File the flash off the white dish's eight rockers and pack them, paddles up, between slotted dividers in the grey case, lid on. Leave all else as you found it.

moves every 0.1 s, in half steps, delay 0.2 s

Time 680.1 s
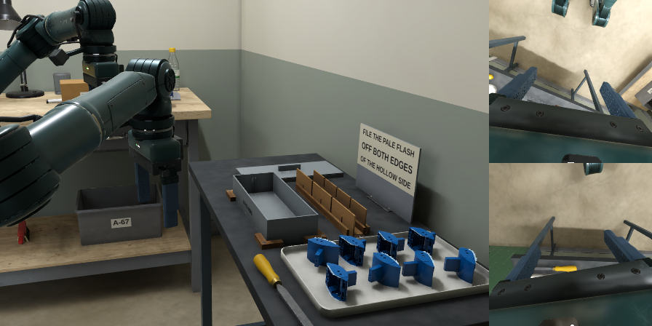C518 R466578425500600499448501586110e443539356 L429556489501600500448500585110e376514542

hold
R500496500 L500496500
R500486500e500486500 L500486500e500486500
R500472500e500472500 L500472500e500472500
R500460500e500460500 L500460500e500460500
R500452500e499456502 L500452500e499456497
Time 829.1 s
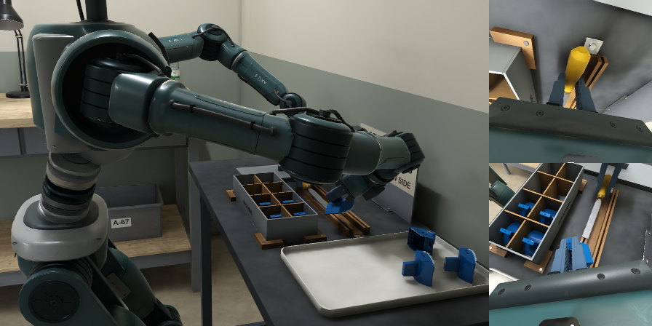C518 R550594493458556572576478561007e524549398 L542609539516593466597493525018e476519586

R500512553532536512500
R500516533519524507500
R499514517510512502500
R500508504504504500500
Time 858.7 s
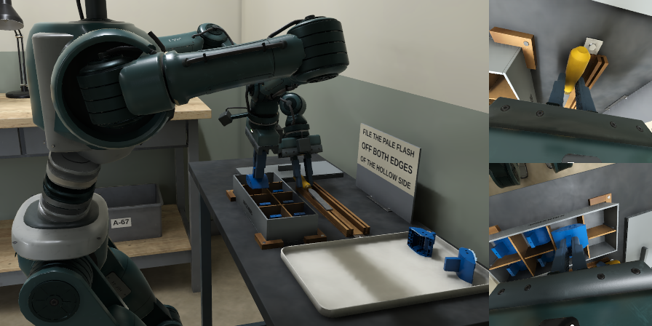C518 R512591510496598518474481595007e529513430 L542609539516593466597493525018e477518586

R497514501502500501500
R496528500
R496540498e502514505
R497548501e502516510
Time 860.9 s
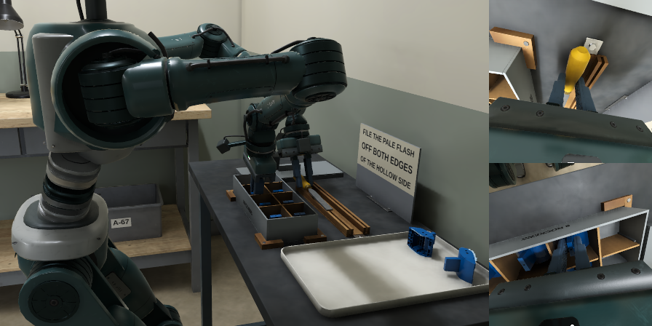C518 R511605509496598519474481595014e530520433 L542609539516593466597493525018e476519586

R524450476499502497500
R542456462498506495500
R563470445497508492500
R577486434498510490500e493480435
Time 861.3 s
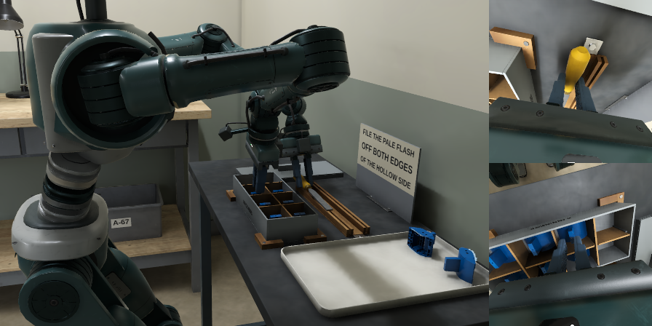C518 R514596505498598519475481595014e530514425 L542609539516593466597493525018e477519586

R588500424496512489500
R594504420494512489500
R598506417494514489500 L500508500
R595506418494514489510
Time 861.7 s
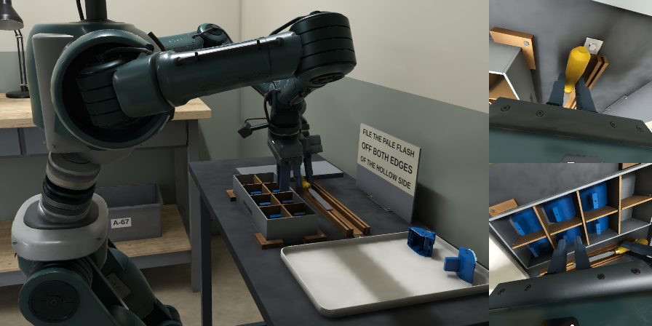C518 R530593491506598517481484597014e528512410 L542609539516593466597493525018e476519587

R596508416492512488500e486500449
R598508417492512488500e486500454
R595506418494512489500e486504458
R593506417494514489500e488510464
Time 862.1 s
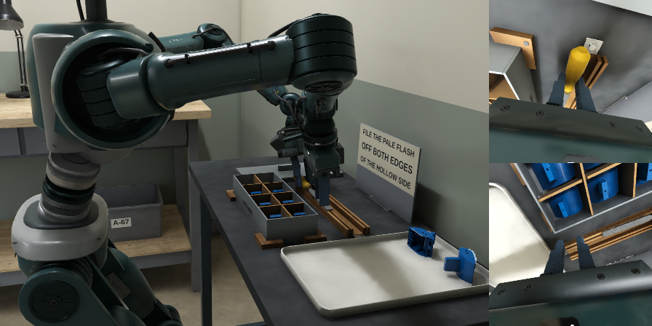C518 R550594474516598512489490599024e525512399 L542609539516593466597493525018e477518586

R595506418492514488500e490508473 L500510500
R595508418492512490500e493508481
R594506420493512490500
R591506421493512490500
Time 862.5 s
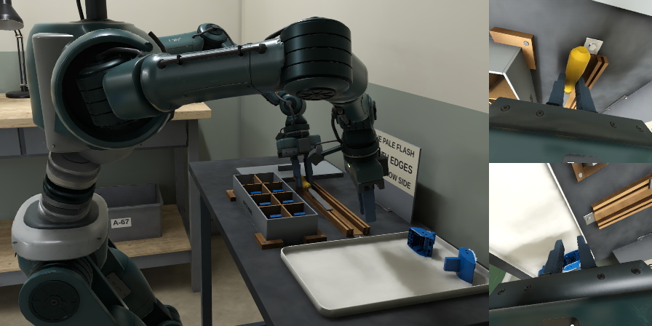C518 R570595456524597505498495600024e523514392 L542609539516593466597493525018e476519586

R582506428493512490500 L498508499
R570506440493510490500
R551504457494506493500
R532502473497504497500
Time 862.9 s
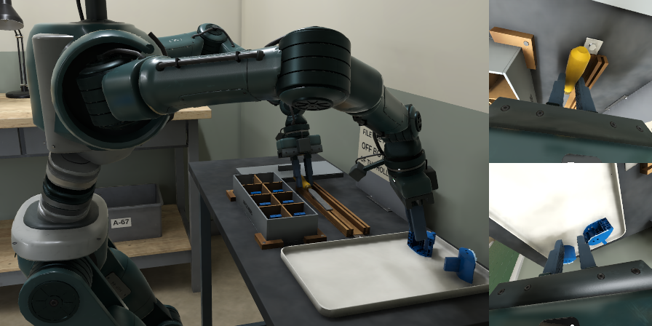C518 R588596440530595499507499600024e523517391 L542609539516593466597493525018e476518587

R517500488
L500510500
hold
hold
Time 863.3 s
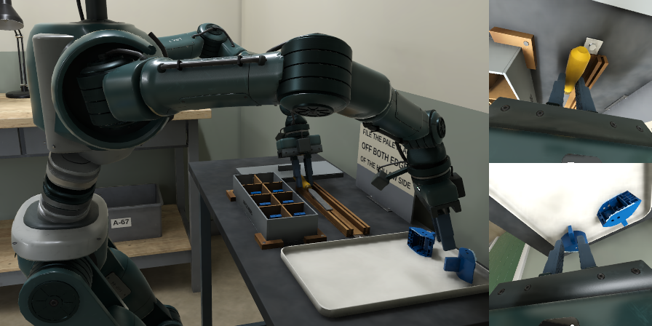C518 R594596435532595497509501600024e523518391 L542609539516593466597493525018e476518587

R504514502498500499495
R508528502
R513544501
R515552500
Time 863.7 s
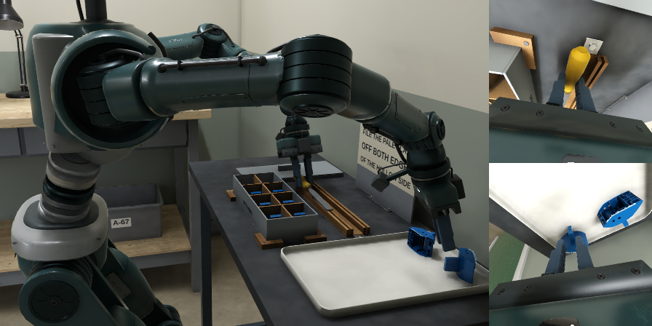C518 R594599435533594496509501600019e524520392 L542609539516593466597493525018e476519586

R513548500
R511534501 L500508500
R506516501500498500500
hold
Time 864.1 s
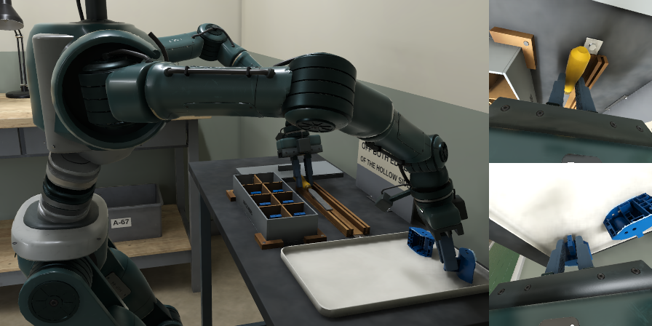C518 R597608436533594496509501600019e526525396 L542609539516593466597493525018e476519587

hold
R500500500500500500481
hold
hold
hold
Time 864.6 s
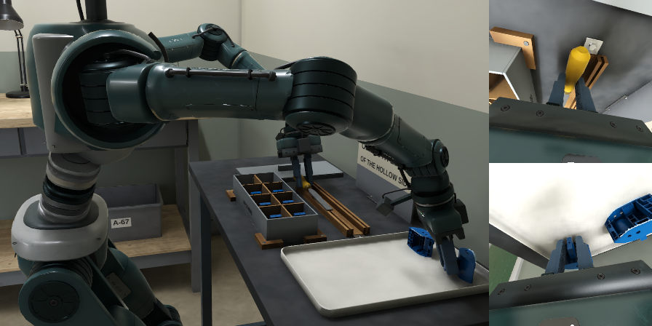C518 R597608435533594496508501600013e526525396 L542609539516593466597493525018e476519586

hold
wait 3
R502492501
R502478501e498482499
R501458503499502502500
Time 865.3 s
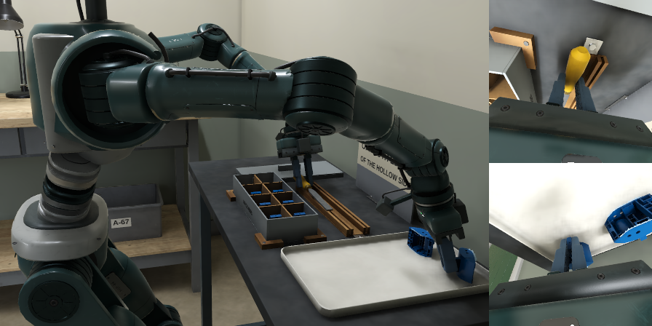C518 R597608435533594496508501600007e526525396 L542609539516593466597493525018e476519587

R497442507500502504500
R488438521505508513500
R475442539510516522500 L500510500
R459460565516524536500
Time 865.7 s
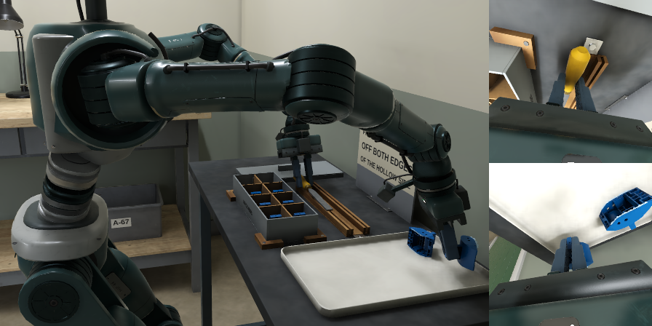C518 R596599437531595496510501600007e525519395 L542609539516593466597493525018e476519586

R445474585524532548500
R433490601531538556500
R426494613539542560500
R424498617546542559500e509538524
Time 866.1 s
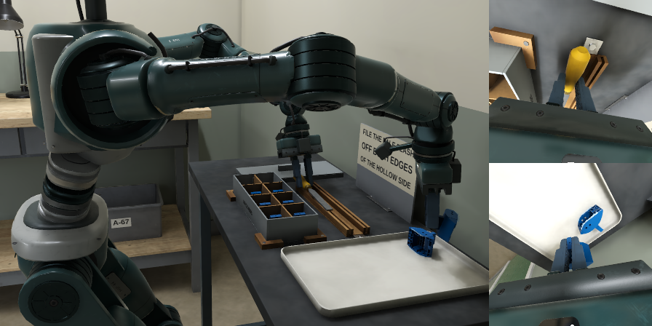C518 R587591451503600507530493595007e528520404 L542609539516593466597493525018e476519587

R429496617550544554500e503542503 L499508502
R429496617555544552500e495550482
R429496615560544547500
R431496611562544542500
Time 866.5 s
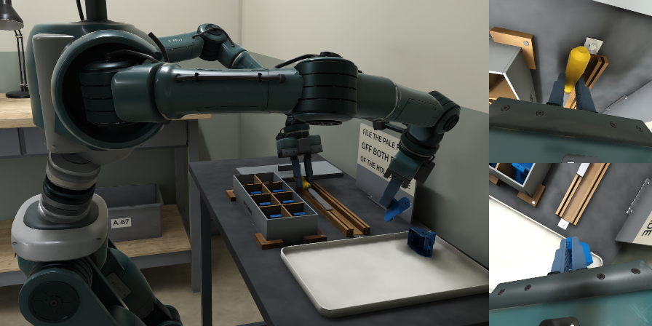C518 R571590476472586542562483577007e529529406 L542609539516593466597493525018e476518587

R434498606563544536500 L500510500
R442508592557540529500
R453518573547534522500
R468528549534524513500
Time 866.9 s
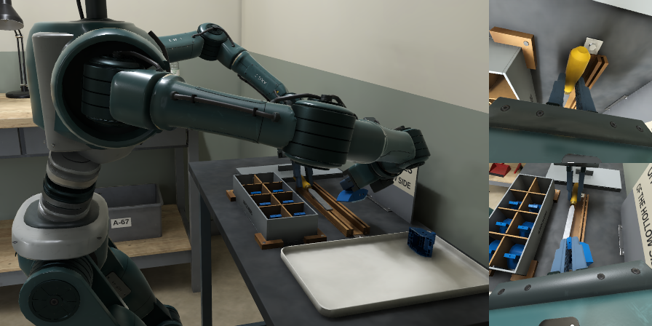C518 R556590499470549582587478545007e525546398 L542609539516593466597493525018e477518586

R481534531521516507500 L497508501
R491530514512508503500
R497524505
Re501502503
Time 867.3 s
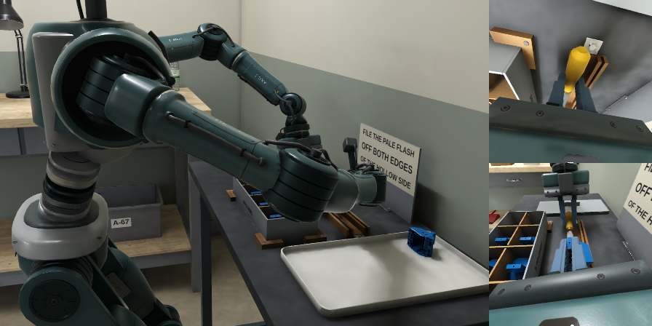C518 R550595508480527594594479526007e520559397 L542609539516593466597493525018e477518586

R500506500 L500510500
hold
R500502500
hold
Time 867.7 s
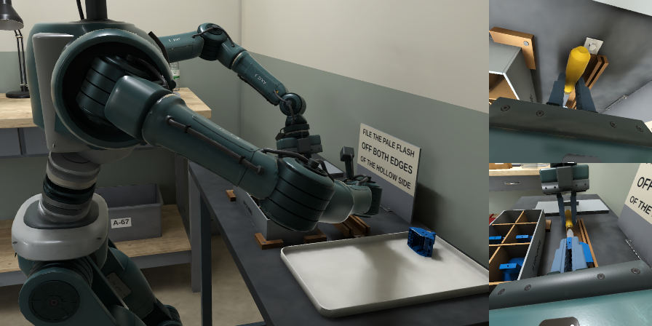C518 R549598508481526595594478526007e520559398 L542609539516593466597493525018e477518586

R502506501
R502510501
R500512500
R500510500
R500500500
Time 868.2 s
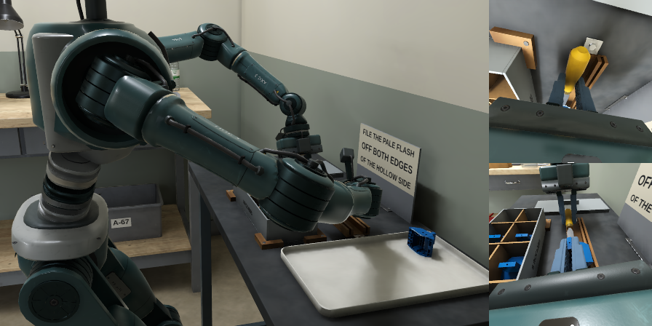C518 R549599509480526594594478526007e520560398 L542609539516593466597493525018e477518586

hold
hold
hold
hold
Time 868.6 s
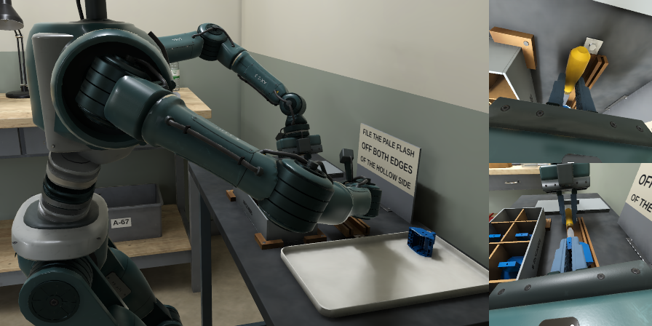C518 R549599509480526594594478526007e520560398 L542609539516593466597493525018e477518586

hold
R502502501500500500514
hold
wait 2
R501500498496502498500
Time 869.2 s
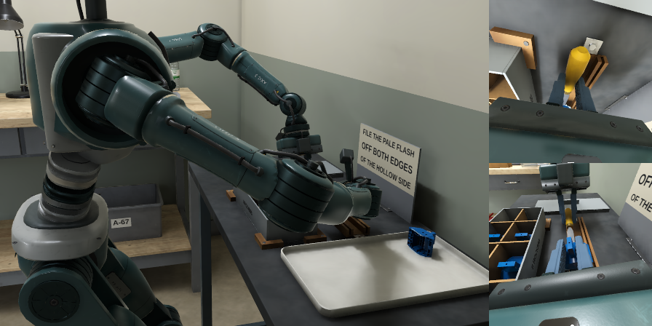C518 R549599509480526594594478526021e520560398 L542609539516593466597493525018e477518586

R503500499488504497500
R502502501474506495500
R501502503455510488500
R501504498443512485500e542364524
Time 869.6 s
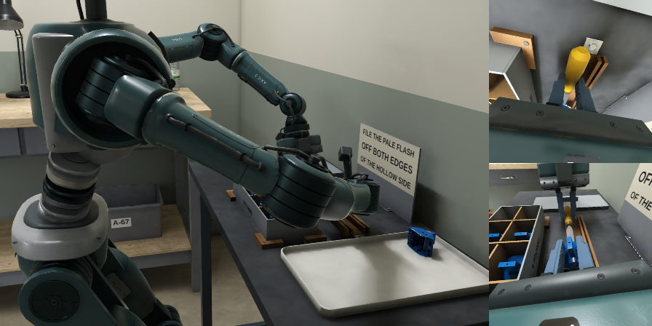C518 R550599508484535592594478525021e522555397 L542609539516593466597493525018e477518586

R502504496437514484500e541340554
R502506496436514486500e528338588
R503508495432516484500e508330627
R506510492426518484500e487354648 L497508501
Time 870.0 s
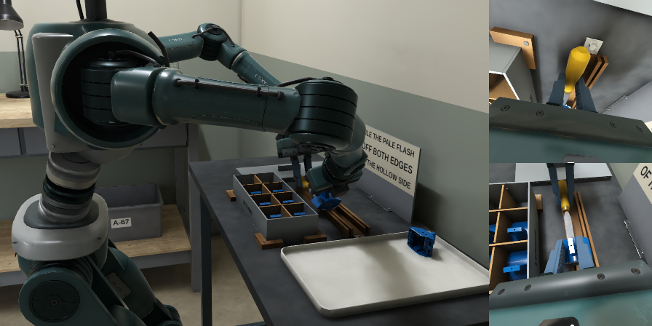C518 R550600508498572569594478526021e529524408 L542609539516593466597493525018e476519586

R509508491427518482500e477406635
R510506492433518482500e480462610 L500510500
R507502494448514485500e489498576
R503502499465510490479e494512550
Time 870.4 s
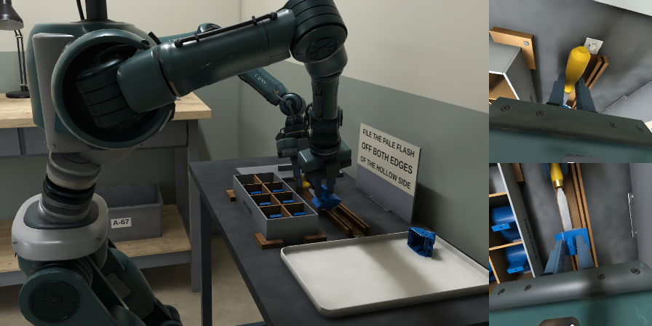C518 R552600506516595526594477525021e526504434 L542609539516593467597493525018e477518586

R501504498482506496500
Re504512502
hold
L498508499
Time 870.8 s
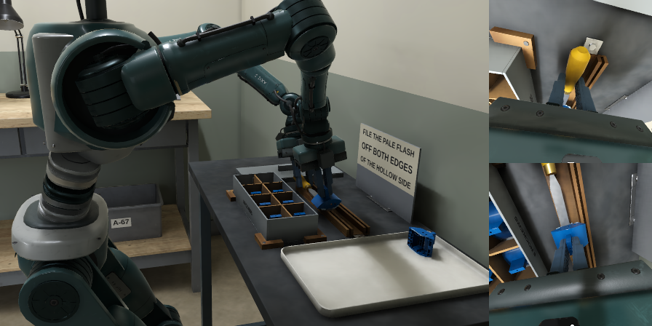C518 R552600506522597509594476524007e525505441 L542609539516593466597493525018e477518586

hold
hold
R501502512 L500510500
R501502536503498499500
R499504559503498497500
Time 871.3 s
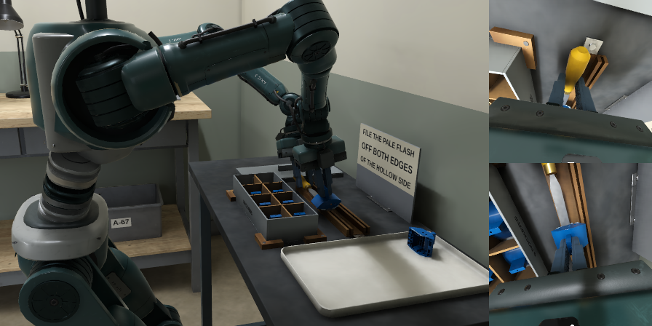C518 R552600506522597509594477524007e526506441 L542609539516593467597493525018e477518586

R499506568
R501508545501500498500
R509508500502500496500
R517510457
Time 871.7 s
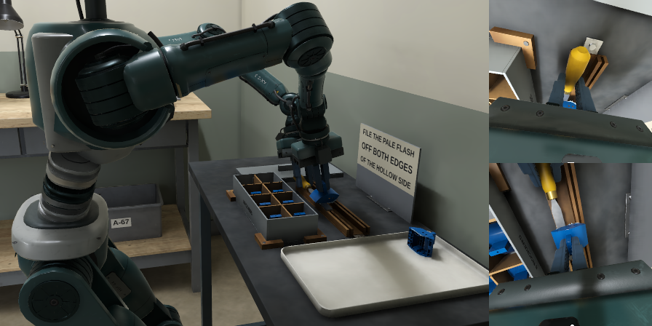C518 R552600517523597510594475524007e524510449 L542609539516593466597493525018e477519586

R523510436500502496500
R515510454
R502508501
R490506541498500504500
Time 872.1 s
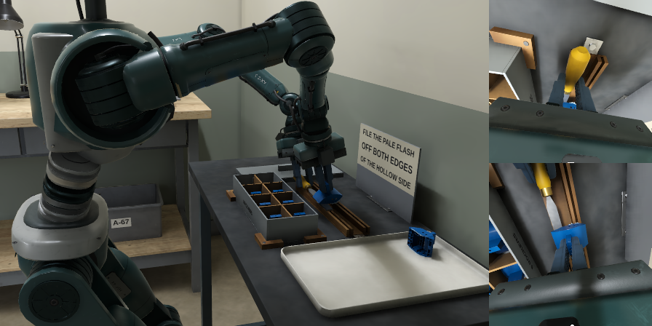C518 R554600511526596512593472524007e525508443 L543609539516593466597493525018e477519586

R484506563
R486506544500500504500
R494506495500500504500
R501508454500498504500
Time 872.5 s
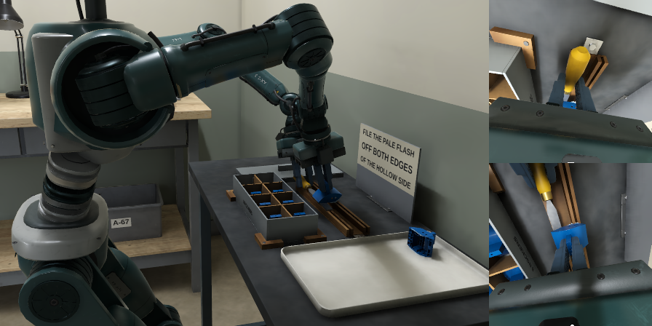C518 R553600517525596511593473523007e524510449 L542609539516593466597493525018e477519586

R505508432
R500508452498500504500
R488506501
R478504543
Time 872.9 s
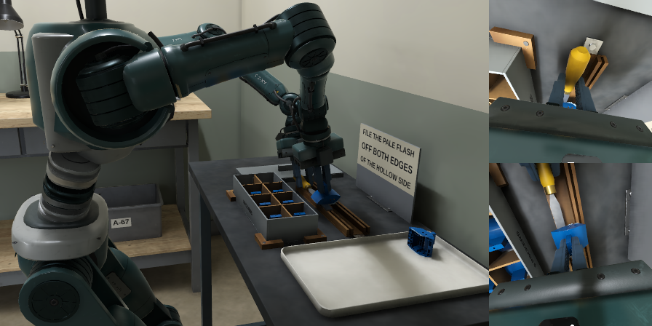C518 R553600509523597511594475524007e526508440 L542609539516593466597493525018e476519587

R471504564
R478504543500500504500
R495504496499500513500
R509506456498498519500
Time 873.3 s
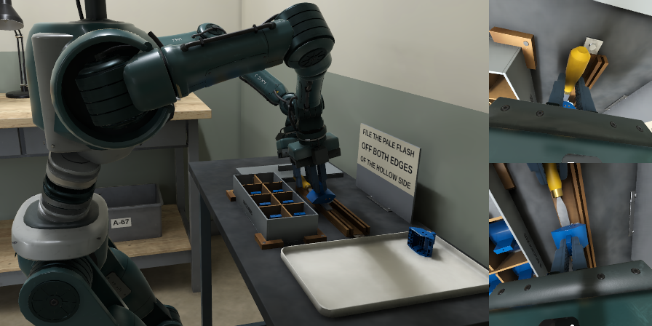C518 R548600516522597510594476524007e524509448 L542609539516593466597493525018e477518586

R517508435495498520500
R512508455494500523500
R503506503491500529500
R492506545489498534500
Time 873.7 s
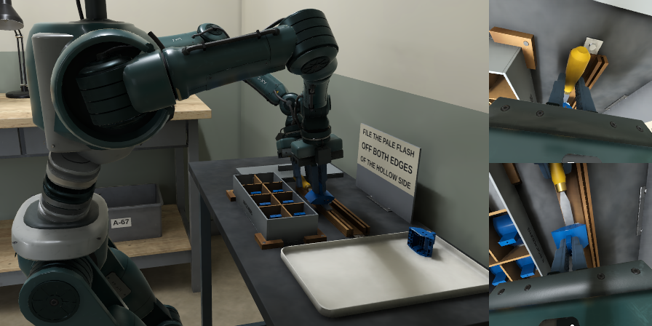C518 R550600508510599508596488525007e528513439 L542609539516593466597493525018e477519586

R484506568491498538500
R487510547492498536500
R498512499496498529500
R508512459496498522500
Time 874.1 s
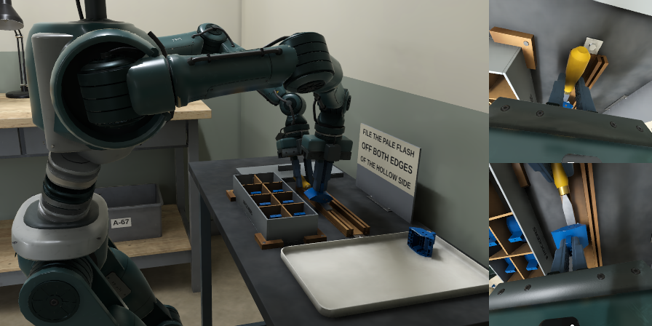C518 R548599515486599500596514525007e525524452 L542609539516593466597493525018e477518586

R514512436495498520500
R513512453494500517500
R502510501495500511500
R489508543495498506500
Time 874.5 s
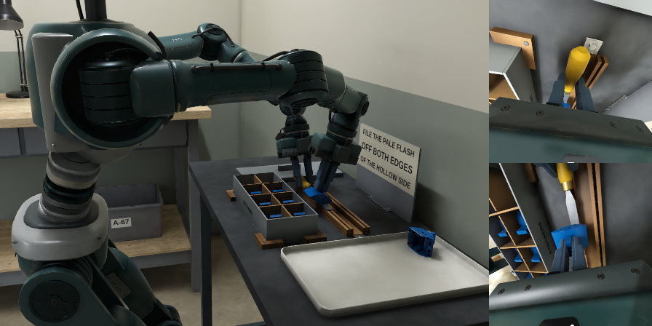C518 R550600508470595498592530526007e526528449 L542609539516593466597493525018e477518586

R484506568499498506500
R489506548
R501508498501502498500
R513508458503502493500
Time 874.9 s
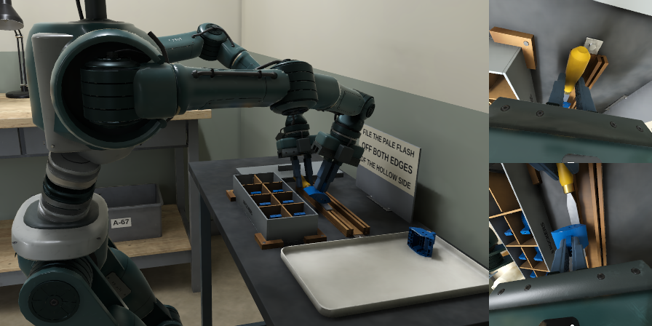C518 R548599516465593494590536525007e520534463 L542609539516593467597493525018e477518586

R519508436502500492500
R515506443503500495500
R510504469
hold
